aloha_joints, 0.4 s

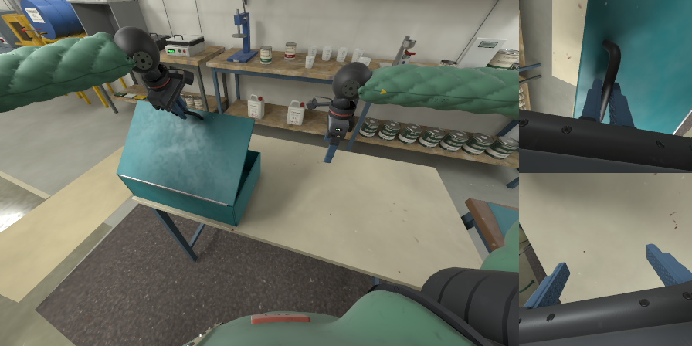R joints 111 72 -108 132 -84 87 -5, 556 -342 243, 1 0 -100, 90 -44 1, 106. L joints 97 47 -86 117 83 -79 -48, 736 112 324, 33 -19 -92, -80 46 -38, 12. Torso joints 680. Base. Head -12 46. Camera 134 -18 622, 68 -14 -72, -21 -98 0
[1.693, 0.813, -1.503, 2.043, 1.451, -1.374, -0.835, 0.11, 1.946, 1.263, -1.893, 2.305, -1.472, 1.517, -0.089, 0.97, 0.680, 0.000, 0.000, 0.000, -0.209, 0.803]

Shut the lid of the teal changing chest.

[1.683, 0.762, -1.535, 1.973, 1.468, -1.389, -0.853, 0.07, 1.945, 1.263, -1.894, 2.305, -1.473, 1.516, -0.089, 0.97, 0.681, 0.000, 0.000, 0.000, -0.208, 0.803]
